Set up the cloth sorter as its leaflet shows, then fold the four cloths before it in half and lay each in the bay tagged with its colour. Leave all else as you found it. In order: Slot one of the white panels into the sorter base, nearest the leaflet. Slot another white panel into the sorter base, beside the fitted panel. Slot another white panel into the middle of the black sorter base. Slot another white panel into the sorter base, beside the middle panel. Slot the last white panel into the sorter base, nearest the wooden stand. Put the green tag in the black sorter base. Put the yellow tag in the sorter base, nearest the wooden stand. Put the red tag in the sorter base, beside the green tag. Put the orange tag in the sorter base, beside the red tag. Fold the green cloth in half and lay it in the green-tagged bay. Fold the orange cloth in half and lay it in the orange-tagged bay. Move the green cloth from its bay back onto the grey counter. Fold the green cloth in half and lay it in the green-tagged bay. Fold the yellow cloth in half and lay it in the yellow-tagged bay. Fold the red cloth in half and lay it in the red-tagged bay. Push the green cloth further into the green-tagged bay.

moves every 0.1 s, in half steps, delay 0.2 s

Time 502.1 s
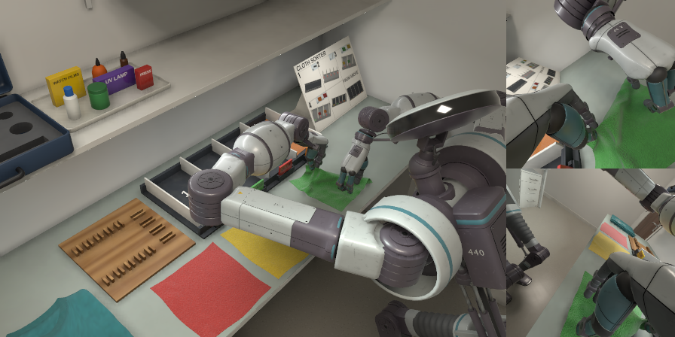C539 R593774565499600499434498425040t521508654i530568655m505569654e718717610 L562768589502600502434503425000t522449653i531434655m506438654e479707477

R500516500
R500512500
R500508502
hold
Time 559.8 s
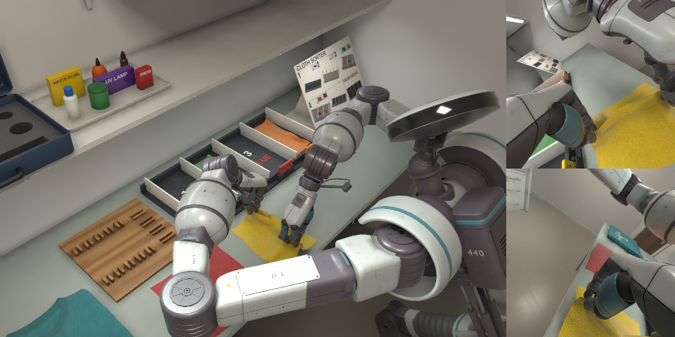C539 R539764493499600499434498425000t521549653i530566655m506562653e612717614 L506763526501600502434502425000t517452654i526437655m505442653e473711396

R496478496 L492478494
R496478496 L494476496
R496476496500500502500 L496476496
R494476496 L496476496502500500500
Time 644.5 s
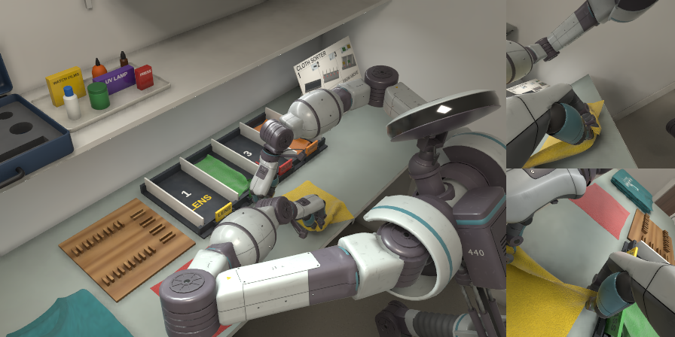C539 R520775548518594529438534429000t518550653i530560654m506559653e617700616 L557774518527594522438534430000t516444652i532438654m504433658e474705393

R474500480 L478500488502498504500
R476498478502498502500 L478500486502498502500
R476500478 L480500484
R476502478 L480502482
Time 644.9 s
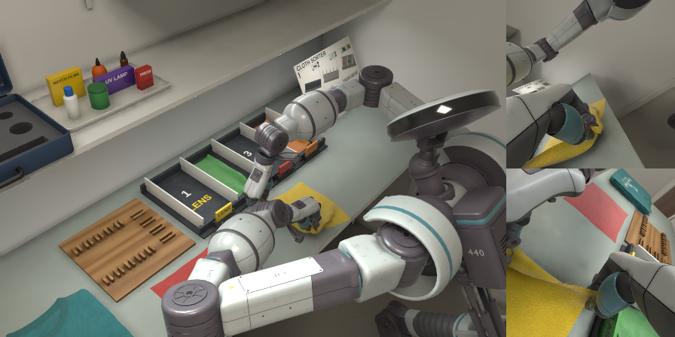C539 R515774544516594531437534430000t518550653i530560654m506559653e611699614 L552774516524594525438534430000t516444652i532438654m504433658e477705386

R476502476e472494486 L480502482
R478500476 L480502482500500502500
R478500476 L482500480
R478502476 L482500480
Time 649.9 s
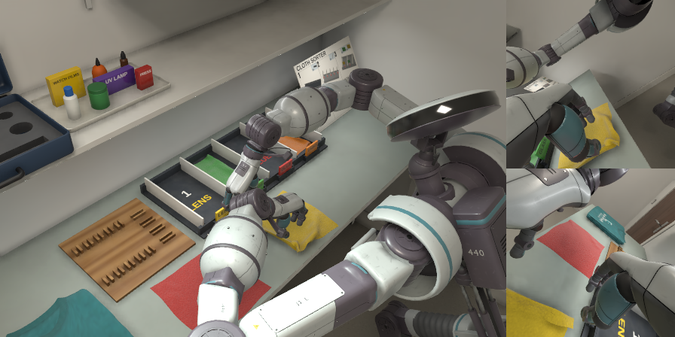C539 R499756522501599513434510426031t522532653i530584654m506583655e601699608 L535755499517597519436525427036t522470653i530414655m506413654e490702361

L498500500
hold
R504500504t500504500i500497500m500496500 L498498498t500498500i500503500m500504500
R512500508t500505500i500495500m500495500 L496498496t500496500i500505500m500505500
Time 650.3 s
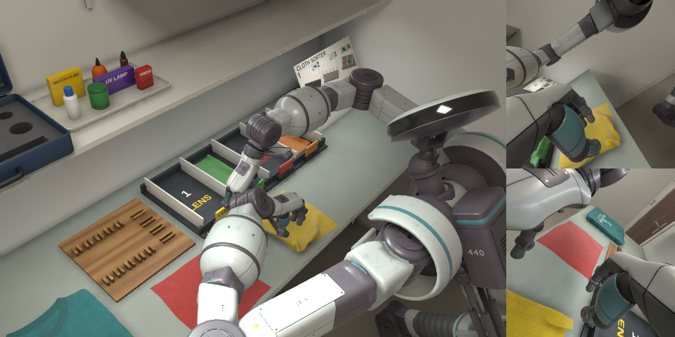C539 R499755522500599512434510426031t522532653i530584654m506583655e601699609 L535755499516597519436525427036t522470653i530414655m506413654e489702362

R520498514498500500500 L490500494498500502500i500505500m500505500
R528498520496500502500t500503499i500498499m500499499 L486500494t500497500i500505500m500505500
R536498526496500502500t500510498i500494499m500497499e548506524 L482498492496500502500t499497500i500504500
R546500530496500502500t500499500i500501500m501500500e556506526 L478498488496500502500t499497500
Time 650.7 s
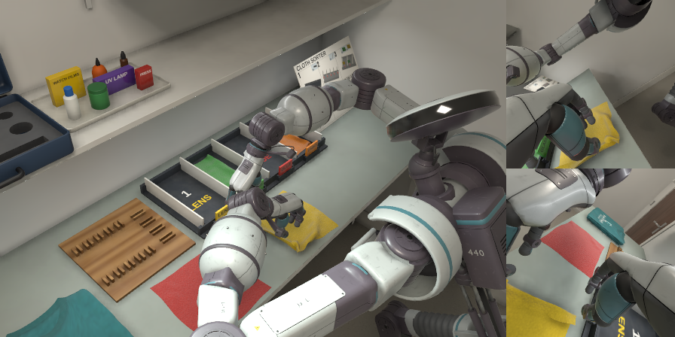C539 R502755524500599512434509426022t522537653i530579655m506579655e604699610 L533755498516597518436524427028t522467653i530419655m506418654e490702361

R548498534496500500500t500504500i500497500m500498500e560508526 L476498486496500504500t500497500m500501500
R550500534494500500500t499496502i500502501m500501501e566506526 L476498486496500504500t500497499i500503499m500502499
R550498534494500502500t500498501e568508524 L476496488496500504500t500500501i501500500m500501500
R550500534496500502500e564512520 L476498490496500504500t500499500i500501500
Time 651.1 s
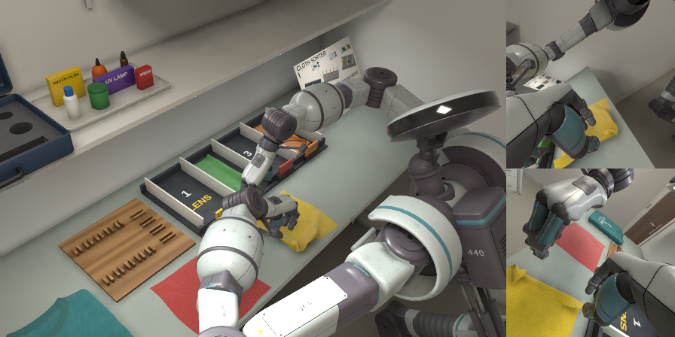C539 R511755530499600509434505425016t522540653i530577654m506577654e615701616 L529755495514598516435521427021t521464653i530422655m506421654e492702358

R550500532496500500500t500499500e566512520 L474498494496500504500t500495499i500503499m500502500
R552498526494500500500e564508516 L472498498496500502500t500499500i500499500m500499500
R554500514 L468498504496500502500m500499500
R554500498496500500500 L460498514496500504500
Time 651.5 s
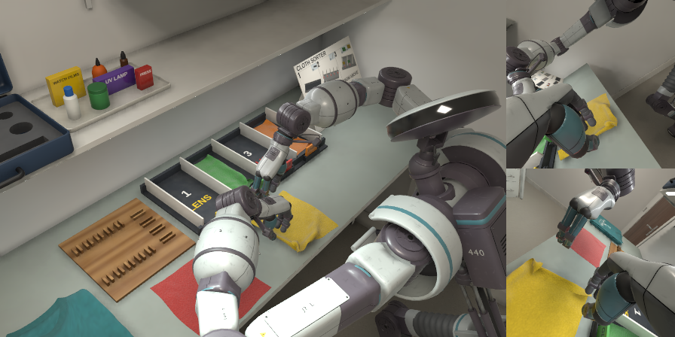C539 R521755537497600505434502425020t521538653i530578655m506578655e629703621 L523754493512598513435518426016t521461653i530425654m506423654e493702357

R550504486 L454500524496500504500
R544504476496500498500 L452500534496500504500
R540504470 L456500540
R538504466498500498500e514496502 L458500544498500502500
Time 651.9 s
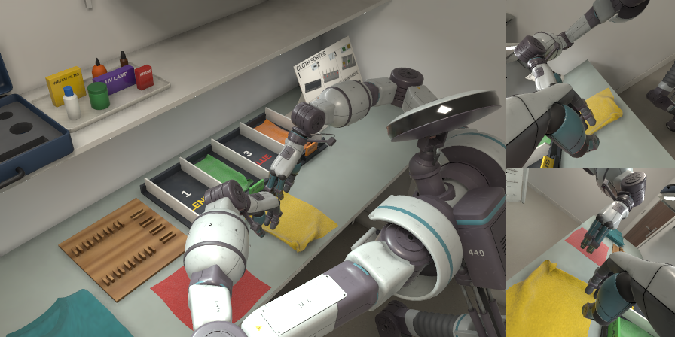C539 R532755537496600502434499425020t521538653i530578655m506578655e640705623 L515754496510599511435515426020t521462653i530422654m506422654e490701360

R538504464498500498500e512494502 L460500544498500502500
R538504464498500498500e508498500 L460500542498500504500e476484548
R536508462496500498500e506502500 L464502546498500504500e476484550
R532510458496500498500 L472502550498500504500
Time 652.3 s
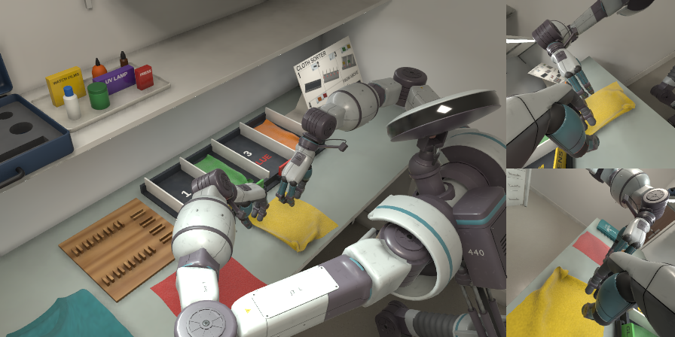C539 R541756530498600501433499425020t521538653i530578655m506578655e644704624 L505754505509599509434512426020t521462653i530422654m506422654e484700370

R526512460 L486506554498500504500
R518510464 L504508554498500504500
R510510470 L520510552498500504500
R506510476 L532510548498500504500e482484554
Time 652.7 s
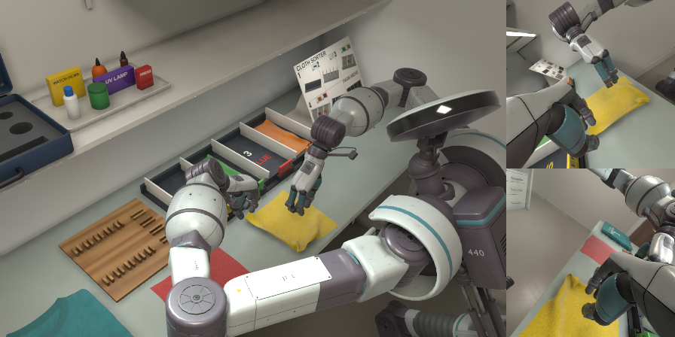C539 R548758521499600499433499426020t521538653i530578655m506578655e644705624 L500755515507600507434509426020t521462653i530422654m506422654e479697382

R504510478 L540512544498500502500
R502510478 L542512542498500502500
R498512478 L542512542498500502500
R498512480 L540510542498500504500
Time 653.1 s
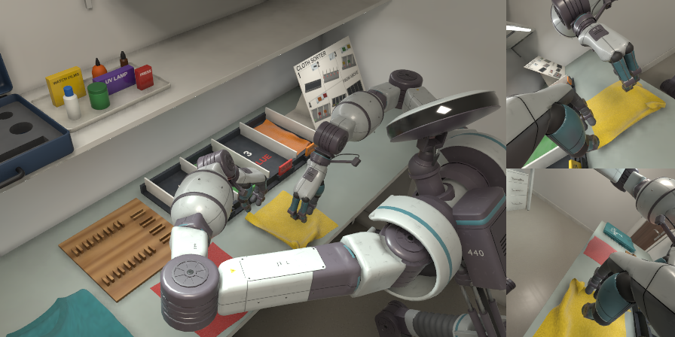C539 R549760516499600499433499425020t521538653i530578655m506578655e641707623 L507757525505600504434506425020t521462653i530422654m506422654e474694394

R498512480e482500496 L540512542e490486554
R498512482 L540514542500500502500
R496514482 L540518540500498502500
R496520478 L540524536498498502500
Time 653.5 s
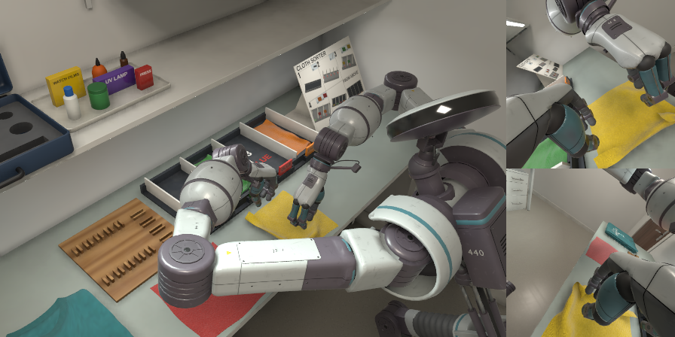C539 R549762512499600499433499425020t521538653i530578655m506578655e637708622 L515760535503600502433504425020t521462653i530422654m506422654e472693406

R494522480 L536526530498500502500e496494550
R494522486 L530530522e498494540
R496518492 L522526516e498504526
R496514496 L516520510
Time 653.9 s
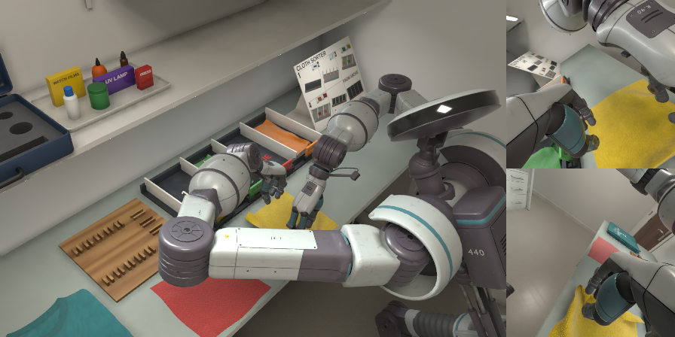C539 R548766508499600499433499425020t521538653i530578655m506578655e632710621 L523765542501600500434501425020t521462653i530422654m506422654e470691417

R498508498 L510512504
hold
L502502500
R500500500
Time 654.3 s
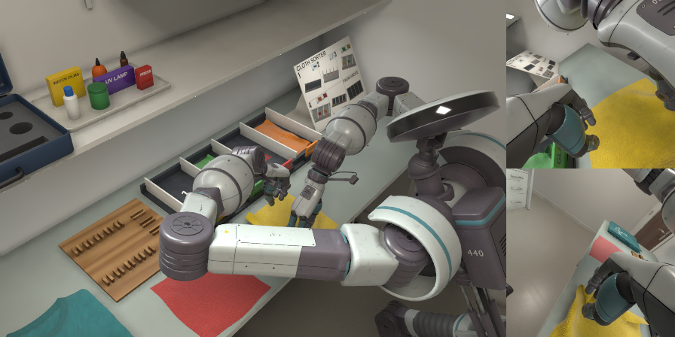C539 R547769507499600499433499425020t521538653i530578655m506578655e630712621 L526769544501600501434501425020t521462653i530422654m506422654e470692422

hold
Lt498515500i500506500m500507501
Lt497521501
Lt497521500i500506500m500507500
Lt498519499i500506499m500505499
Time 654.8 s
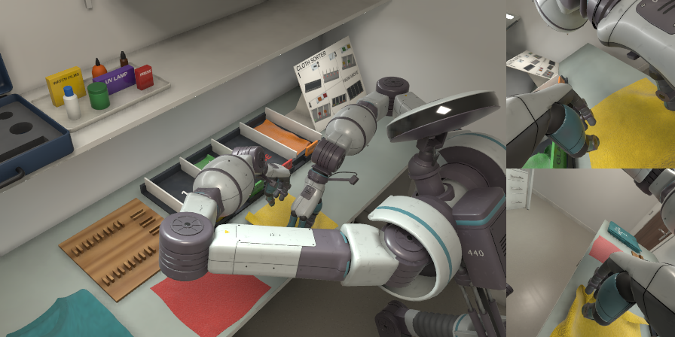C539 R547769507499600499433498425020t521538653i530578655m506578655e630713621 L526769544501600501434502425021t521465653i530423654m506423655e470692422

Li500505500
Li500503500
hold
hold
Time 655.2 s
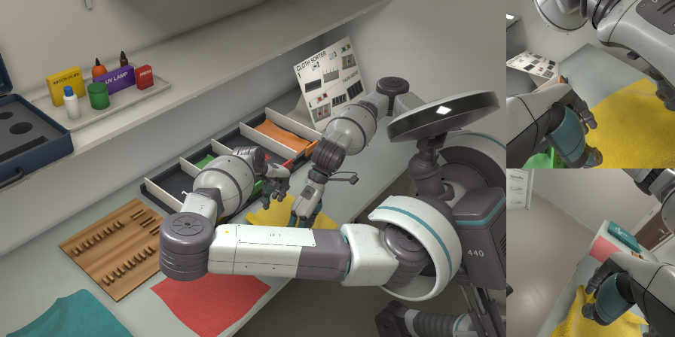C539 R547769507499600499433498425020t521538653i530578655m506578655e630713621 L526769544501600501434502425038t518490653i530431654m506431655e470692422

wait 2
Rt498485500i500494500m500493501
Rt497480501
Rt497480501i500494500m500492500
Rt497481499i500494500m500495499
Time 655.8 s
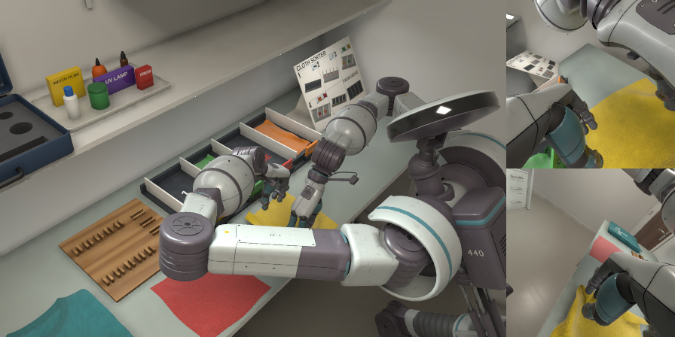C539 R547769507499600499433498425021t521536654i530577655m506577655e630713621 L526769544501600501434502425040t517492653i530432654m506431654e470692422

Rt498487499
hold
hold
hold
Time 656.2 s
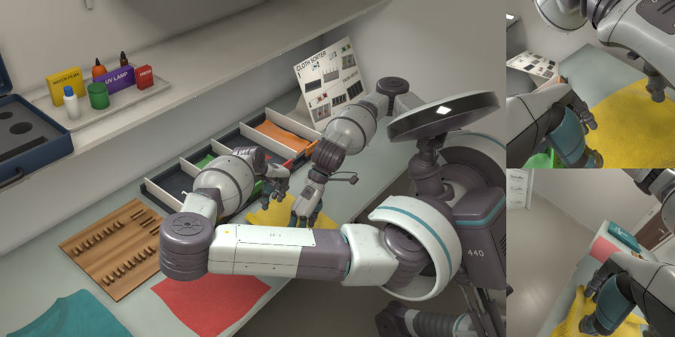C539 R547769507499600499433498425038t517511654i530569655m506569655e630713621 L526769544501600501434502425040t517492653i530432654m506431654e470692422

hold
R496500496 L500502500
R494500494498500500500 L500504500
R490500490 L500506500
R486498488496500502500 L500506500
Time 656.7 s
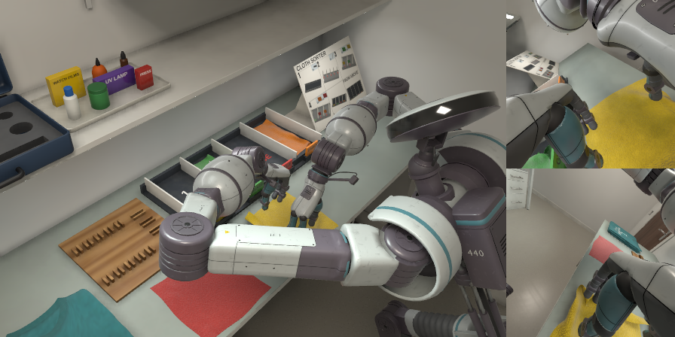C539 R547769507499600499433498425040t517508653i530568655m506569655e630713621 L526769544501600501434502425040t517492653i530432654m506431654e469692422

R482498484496500504500 L498508500
R482498480496500504500e482504494 L498508500
R480498480496500504500e478502492 L500510500
R478498480496500504500 L500510500500500502500
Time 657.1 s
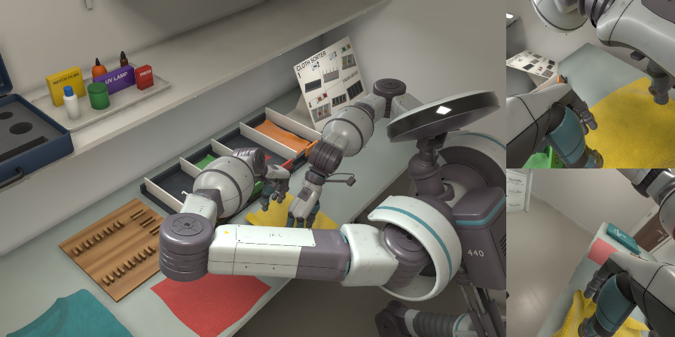C539 R544769504498600496433496426040t517508653i530568655m506569655e627714620 L526770544501600501434502425040t517492653i530432654m506431654e469693422

R480500480496500504500 L500512500
R480496480496500506500 L498508502
R480498480496500506500 L498510500
R480498480496500504500 L500510500
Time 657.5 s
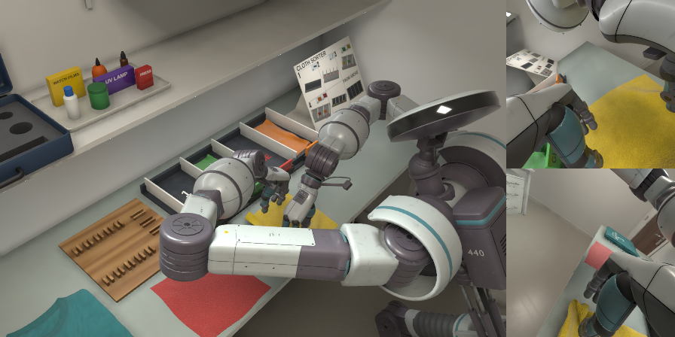C539 R540768499495600494434492426040t517508653i530568655m506569655e622715618 L526772544501600501434501425040t517492653i530432654m506431654e469693423

R480500480496500504500 L500510500
R480500482496500504500 L498510500
R482506482496500504500 L498510500
R484514482496500504500 L500510500
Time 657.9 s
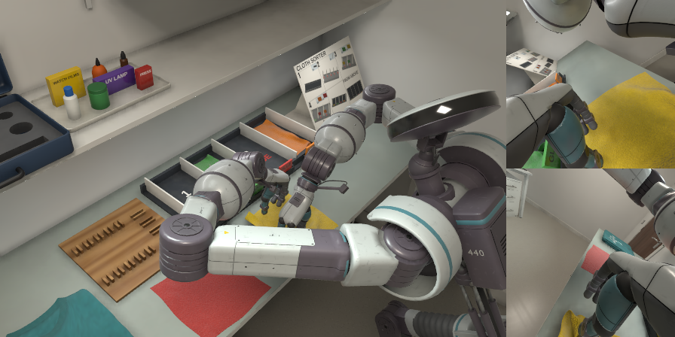C539 R535768495492599491434488426040t517508653i530568655m506569655e618718616 L525774544501600501434501425040t517492653i530432654m506431654e469695423

R490522488 L500510500
R496526492e494514494 L500508500
R498526494 L500508500
R500522496 L500506500
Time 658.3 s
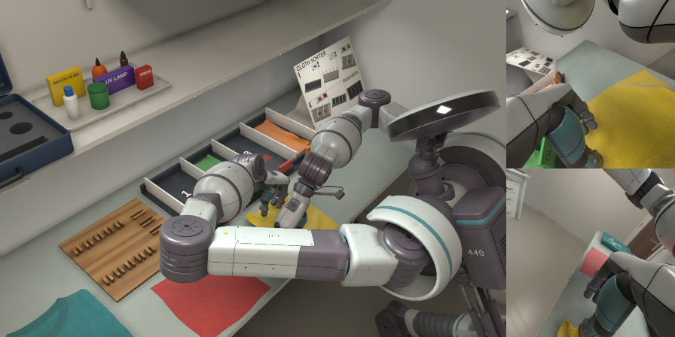C539 R532770491490599488434485426040t517508653i530568655m506569655e615722614 L525777544501600501434501425040t517492653i530432654m506431654e469696423

R500516498 L500506500
R500510498 L500504500
R500506498
L500502500
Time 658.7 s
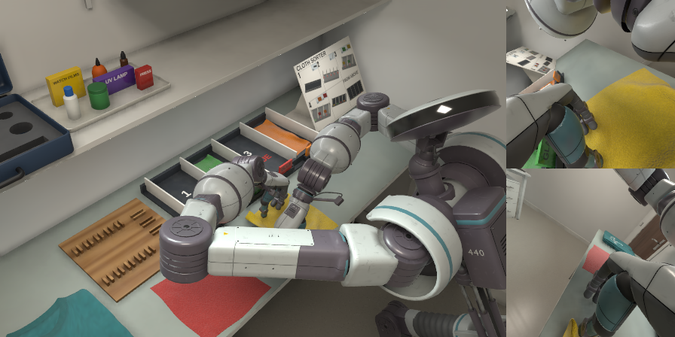C539 R532775490490599488434485426040t517508653i530568655m506569655e615725614 L525778544500600501434501425040t517492653i530432654m506431654e469696423

hold
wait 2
R498500498
R498502496
R496502492
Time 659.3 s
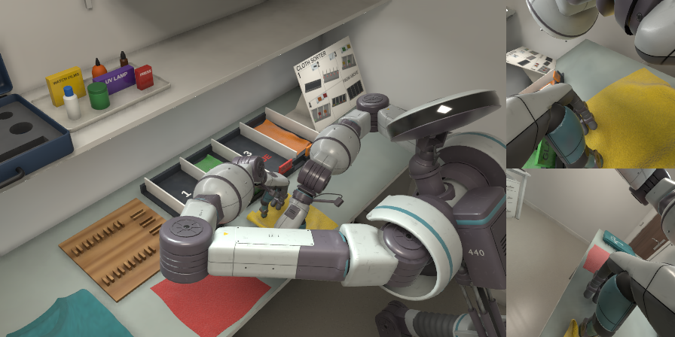C539 R532776490490599488434485426040t517508653i530568655m506569655e615725613 L525778544501600501434501425040t517492653i530432654m506432654e469696423

R496502490
R494502486
R496502484t501500500
R496502484
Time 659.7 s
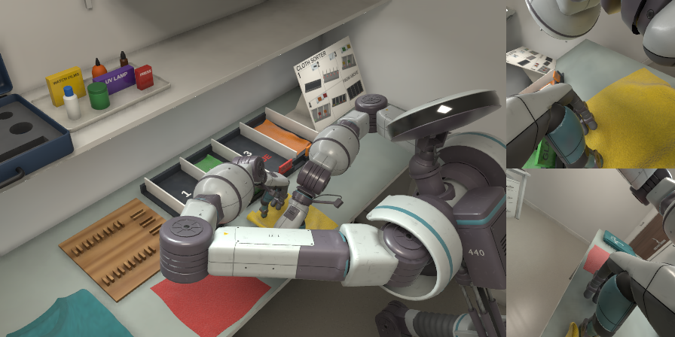C539 R531776488490599489434485426041t516507653i530568655m506569655e613726613 L525778544501600501434501425040t517492653i530432654m506432654e469696423

R496502484t502499500
R496502484t502499501
R496502482t503501501
R498504482t504503502
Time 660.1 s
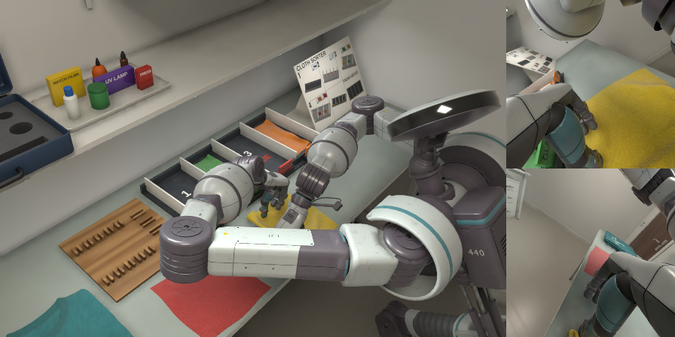C539 R531776485490599489434485426043t516505653i530568655m506569655e610727611 L525778544501600501434501425040t517492653i530432654m506432654e469696423

R500504482t505505502
R502504482t506507502
R504504480t507508501
R504504480t508509501
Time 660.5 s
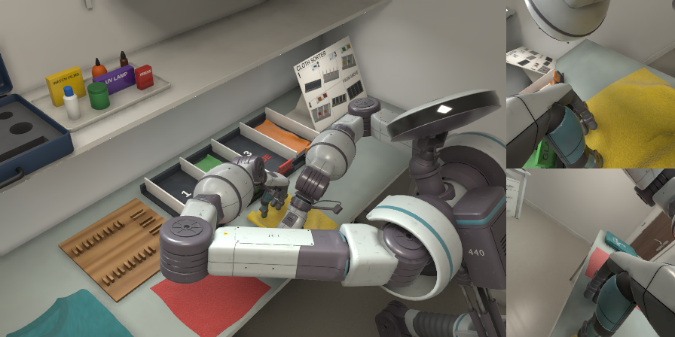C539 R530776482491599489434486426046t515501654i530568655m506569655e606728609 L525778544500600501434501425040t517492653i530432654m506432654e469696423

R504504480
R504506482
R504506482e494508496
R504506484e494508494
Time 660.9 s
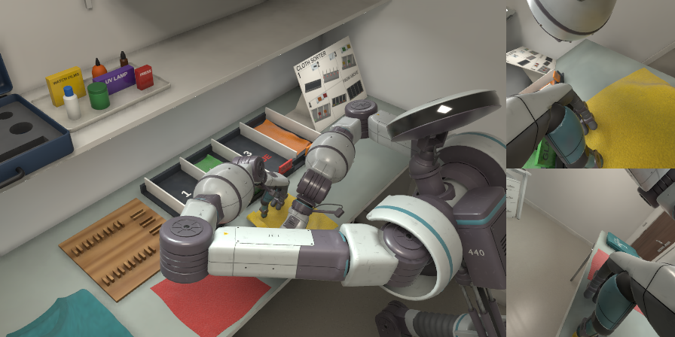C539 R531776478491599489434486426042t518506654i530568655m506569655e603729607 L525778544501600501434501425040t517492653i530432654m506432654e469696423

R504506484
R502506488
R502506492
hold
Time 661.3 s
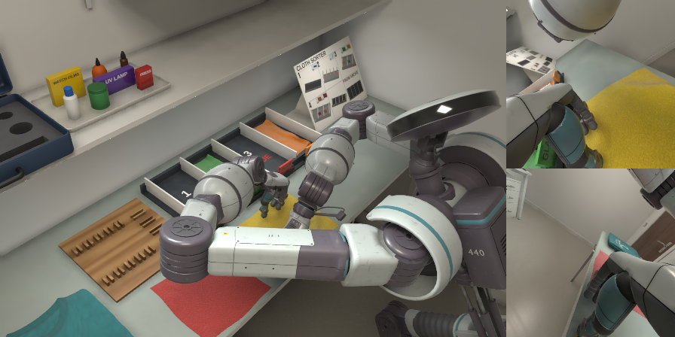C539 R532776475491599490435486426042t518506654i530568655m506569655e601729606 L525778544501600501434501425039t517492653i530432654m506432654e469696423

hold
Rt505504500
hold
R500504498
R500500498
R500492500
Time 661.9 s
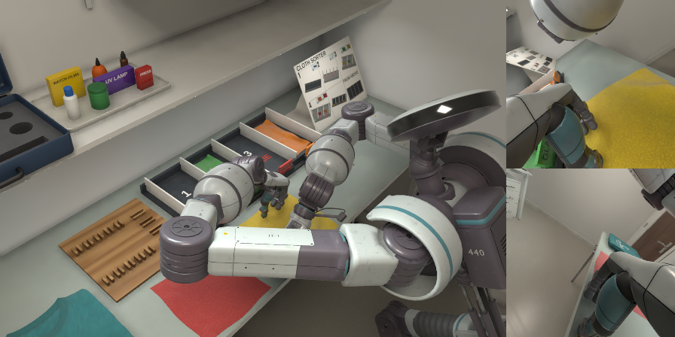C539 R532776474491599490435486426041t518506654i530568655m506569655e601729605 L525778544501600501434501425039t517492653i530432654m506432654e469696423

R502482502500500500500
R502474504502500498500
R504470510
R506470516502500498500
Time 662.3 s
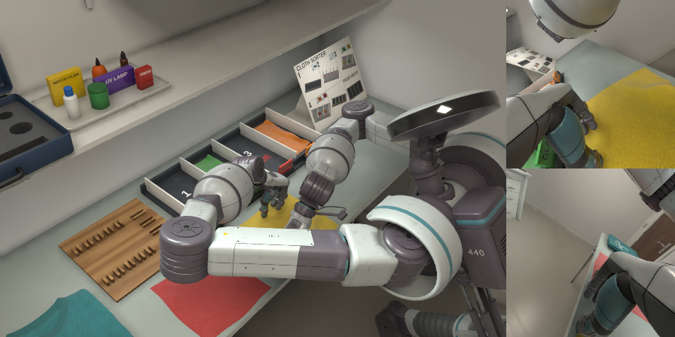C539 R532773474491599489435486426038t523510654i530568655m506569655e601728605 L525778544501600501434501425040t517492653i530432654m506432654e469696423

R512478526502500496500
R514488532504500496500
R516498534
R518500536502500498500e534482518
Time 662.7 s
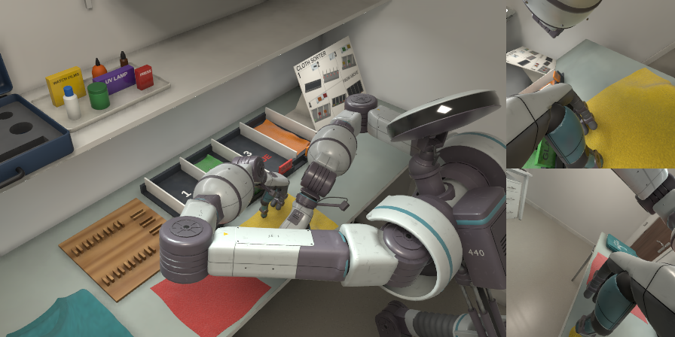C539 R534768479493599491434489426038t523510654i530568655m506569655e602723608 L525778544501600501434501425040t517492653i530432654m506432654e469696423

R518502536502500496500
R518502536504500496500
R516504536
R516502536502500498500
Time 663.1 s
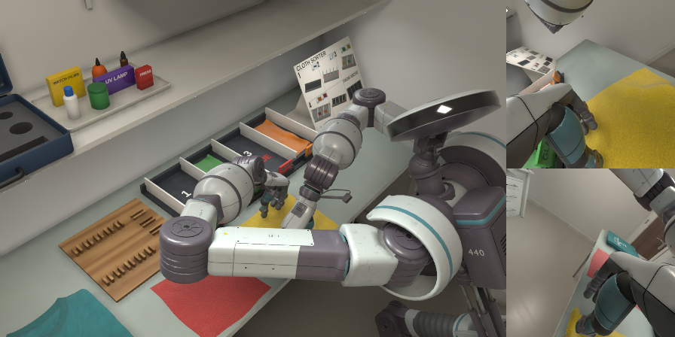C539 R538768486494600493434491425038t523510654i530568655m506569655e609719612 L525778544501600501434501425040t517492653i530432654m506432654e469696423

R518502536502500496500
R518502536504500496500
R516502536
R518502534502500496500
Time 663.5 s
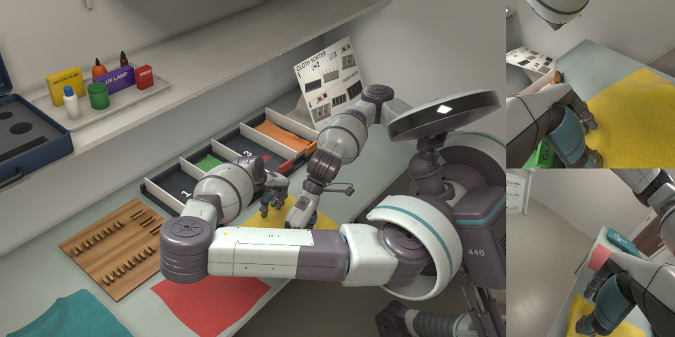C539 R541769494496600495434494425038t523510654i530568655m506569655e617718616 L525778544501600501434501425040t517492653i530432654m506432654e469696423

R518502536502500496500e536484512
R516502536504500496500e534482512
R514502532e532488510
R512502526502500498500
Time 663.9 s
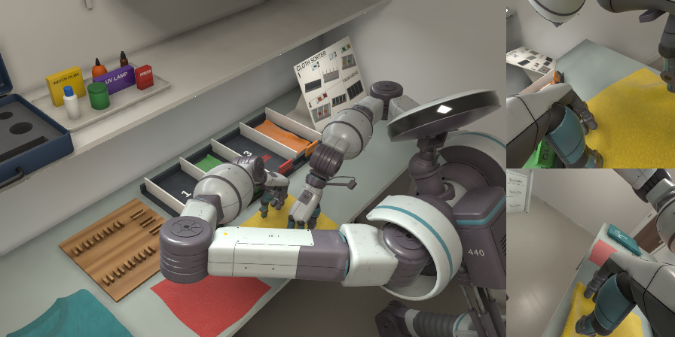C539 R545769502498600497434496425038t523510654i530568655m506569655e625716619 L525778544501600501434501425040t517492653i530432654m506432654e469696423

R510502520
R506500514502500498500
R504500508
R500500502
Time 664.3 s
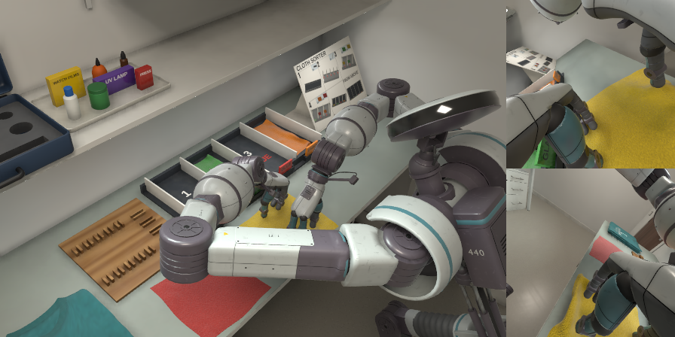C539 R547769507499600498434498425038t523510654i530568655m506569655e631714621 L525778544501600501434501425040t517492653i530432654m506432654e469696423

hold
hold
R500502500
R502504498
R504506496
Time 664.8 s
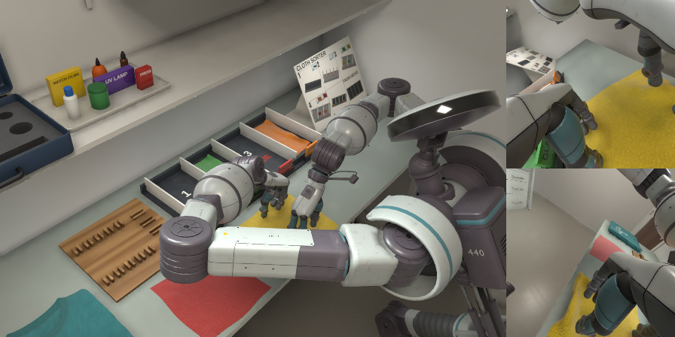C539 R548769508499600499434499425038t523510654i530568655m506569655e632714621 L525778544501600501434501425040t517492653i530432654m506432654e469696423

R506506494
R508508492
R508510492
R508510492
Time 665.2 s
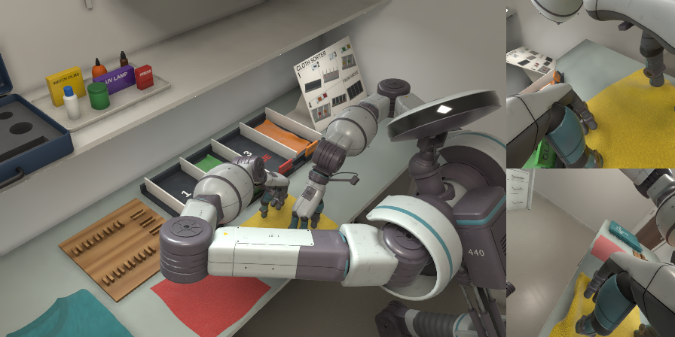C539 R548770507499600499434499425038t523510654i530568655m506569655e632714621 L525778544501600501434501425040t517492653i530432654m506432654e469696423

R508510494
R504512496
R500514500
R496514504
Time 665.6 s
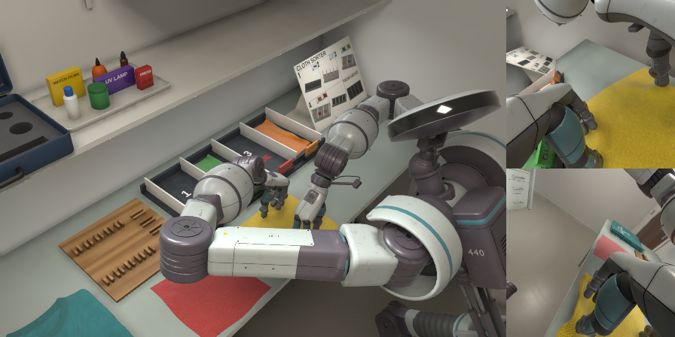C539 R550772506499600499434499425038t523510654i530568655m506569655e632716621 L525778544501600501434501425040t517492653i530432654m506432654e469696423

R494514506
R494512506
R494512506
R494512506
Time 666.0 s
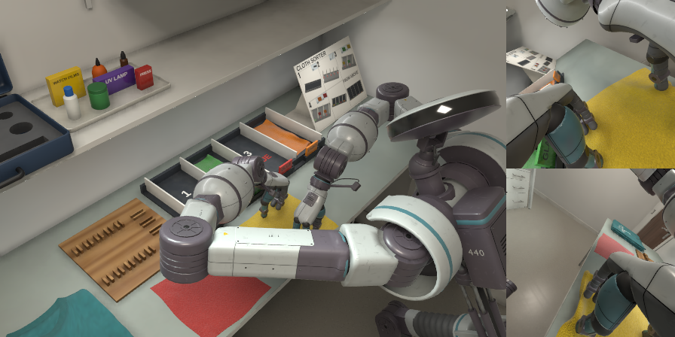C539 R550775506500600499434499425038t523510654i530568655m506569655e632718621 L525778544501600501434501425040t517492653i530432654m506432654e469696423

R494510504
R500506498e498498500
R506504494e500494502
R510504490e502502502
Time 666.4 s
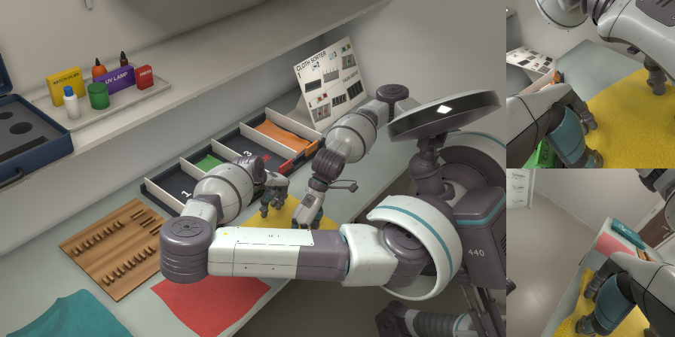C539 R549778507500600499434499425038t523510654i530568655m506569655e632720620 L525778544501600501434501425040t517492653i530432654m506432654e469696423

R512504488
R512504490
R512504490
R510504492
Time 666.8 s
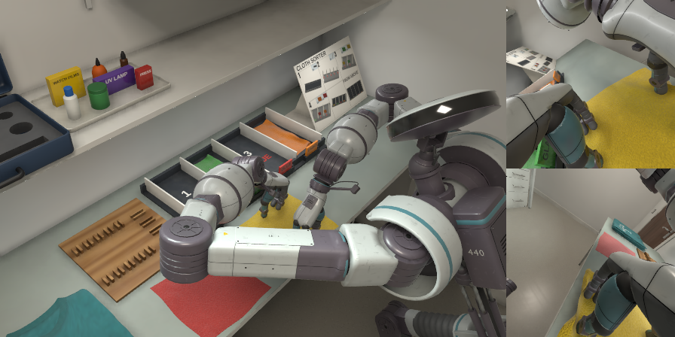C539 R550778506499600499434499425037t521510654i530567655m506569655e632719620 L525778544501600501434501425040t517492653i530432654m506432654e469696423

R506504494
R504504496
Ri500503500
Ri500504500
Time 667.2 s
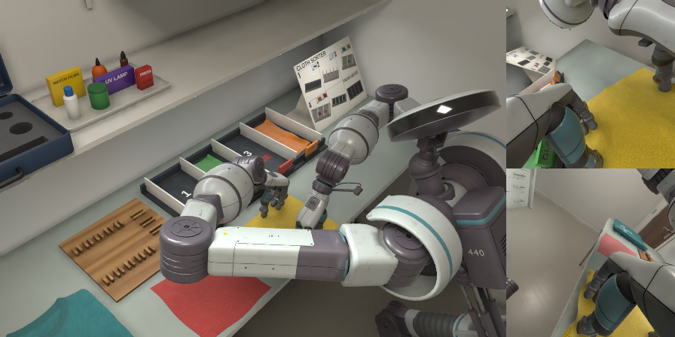C539 R551778505499600499434499425037t521510654i530567655m506569655e632720620 L525778544501600501434501425040t517492653i530432654m506432654e469696423

Ri500503500
Ri500501501
L500496500
L500492500
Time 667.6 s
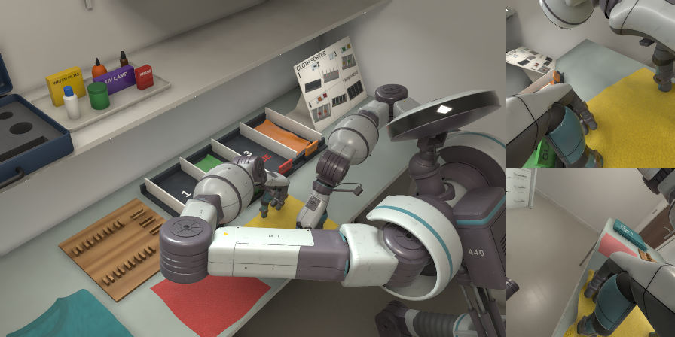C539 R552778504500600499434499425038t520510654i530569654m506568655e632720620 L525778544501600501434501425040t517492653i530432654m506432654e469696423

L502488498
Ri500501500 L504490494e502490498
L506494492e500490492
L508500490e500496494
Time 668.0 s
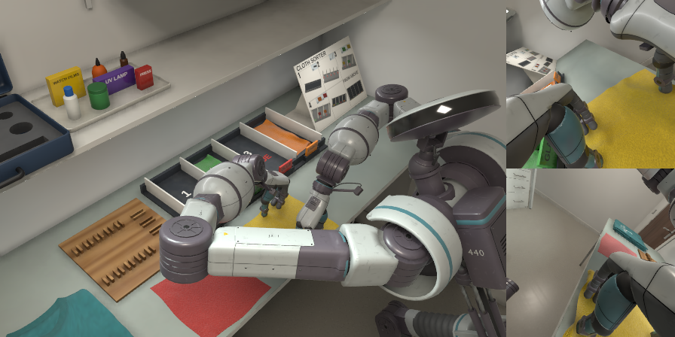C539 R552778504499600499434499425038t522510654i530568655m506568655e632720620 L526776544501600501434501425040t517492653i530432654m506432654e469696423

L508506490e500504494
L504504494e500500496
L502508496
L502512498
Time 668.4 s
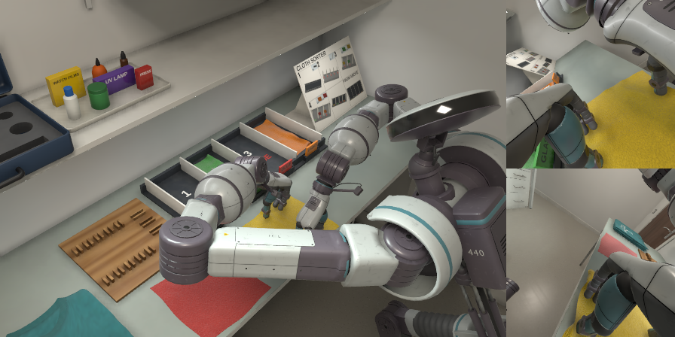C539 R552778504500600499434499425038t522510654i530568654m506568655e632720620 L527777542500600501434501425040t517492653i530432654m506432654e469695422

L500508500
hold
hold
Rt501523499 Li499499501
